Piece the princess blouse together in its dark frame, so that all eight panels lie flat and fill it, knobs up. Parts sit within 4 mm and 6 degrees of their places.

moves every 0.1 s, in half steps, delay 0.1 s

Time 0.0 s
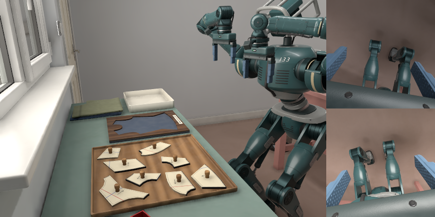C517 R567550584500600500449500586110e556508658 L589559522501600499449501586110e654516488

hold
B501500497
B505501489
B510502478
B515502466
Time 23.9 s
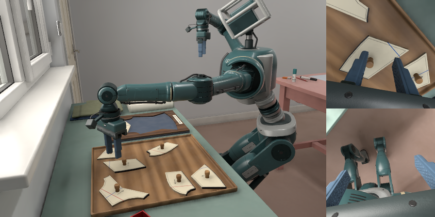C517 R549550651500600500528500596110e593515709 L453607464499600500430499571042e527555479

hold
hold
hold
hold
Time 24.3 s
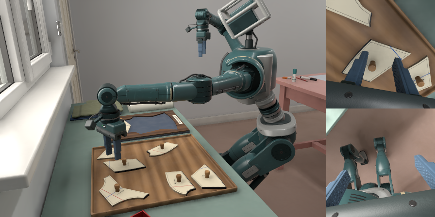C517 R549550652500600500528500596110e593515709 L453607463499600500430500572042e527555479

B498504500
B494510500
B490518500
B487524500
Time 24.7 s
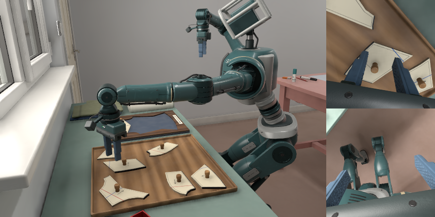C517 R550550647500600500528500596110e594515705 L454607459499600500430500572042e528555475

B484530500
B482532501
L502500499 B481534501
B482533500
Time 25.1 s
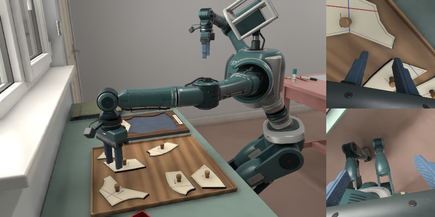C517 R553550634500600500528500596110e596515694 L457607446499600500430500571042e530555464

B483531500
B485526500
B488521500
B492514500
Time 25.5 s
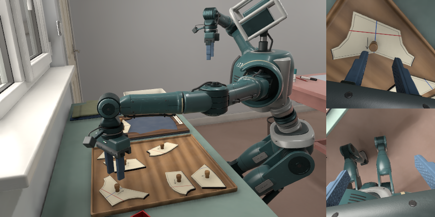C517 R557550619500600500528500596110e600515677 L461607431499600500430499571042e535555447

B496507500
hold
hold
hold
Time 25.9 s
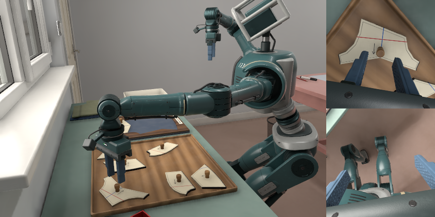C517 R557550617500600500528500596110e601515675 L462607429499600500430500571042e535555445

hold
L502514499
L500526497
L500536497
